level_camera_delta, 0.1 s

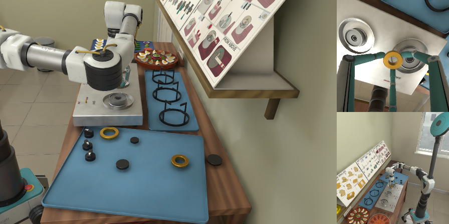R -183 530 1068, 0 100 -1, -1 -1 -100, 45, tips 0 -28 199, 25 15 199, -25 15 199. Base. Camera 665, 4 53 85, 100 -8 0

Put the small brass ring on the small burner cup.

R484500570501500500485t500514497i480488493m520489494 B500500500
